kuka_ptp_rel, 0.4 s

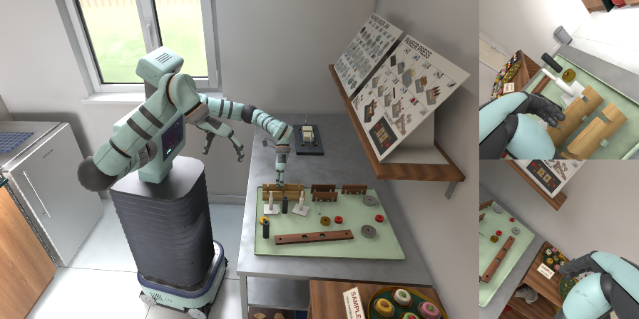R joints 113 92 -58 100 137 -118 77, 456 -328 436, 0 0 -100, 100 0 0, 81, tips 13 -10 103, 18 89 104, 3 90 105. L joints 71 39 -51 82 110 -78 -7, 552 44 76, 0 0 -100, -22 98 0, 59, tips 13 -2 105, 20 -73 106, 5 -75 105. Torso joints 231. Base. Camera 706 -945 874, -26 78 -57, 96 29 -4

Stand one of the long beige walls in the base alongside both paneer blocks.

L: PTP_REL {A1 -0.13, A2 -0.19, A3 -0.10, A4 -0.01, A5 -0.30, A6 0.21, A7 0.00}
L: GRIP(49.0)
L: SET_thumb({thumb_x 0.2, thumb_y -3.3, thumb_z 0.0})
L: SET_index({index_x 0.0, index_y 2.2, index_z -0.1})
L: SET_middle({middle_x -0.1, middle_y 6.0, middle_z 0.0})
